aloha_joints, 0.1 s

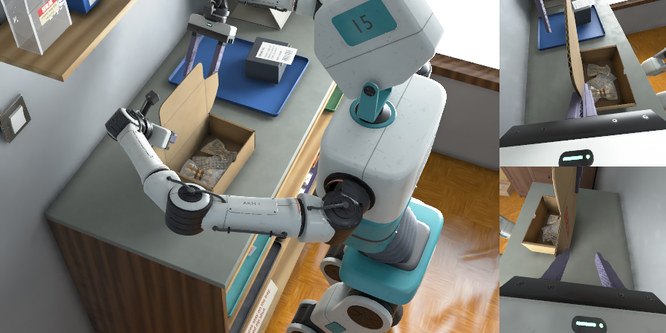R joints 92 31 -85 50 -56 83 -71, 616 -145 1012, 1 63 -77, 100 -2 0, 64. L joints 105 34 -109 70 -39 66 -67, 567 88 1011, -1 -63 -78, -100 2 0, 3. Torso joints 345. Base. Camera -165 1031 2309, 30 -56 -77, -89 -46 -1
[1.834, 0.592, -1.894, 1.221, -0.688, 1.160, -1.171, 0.02, 1.610, 0.546, -1.482, 0.872, -0.970, 1.440, -1.238, 0.50, 0.345, 0.000, 0.000, 0.000]

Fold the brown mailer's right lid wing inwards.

[1.828, 0.590, -1.896, 1.222, -0.689, 1.153, -1.171, 0.00, 1.608, 0.546, -1.483, 0.872, -0.973, 1.437, -1.237, 0.50, 0.344, 0.000, 0.000, 0.000]
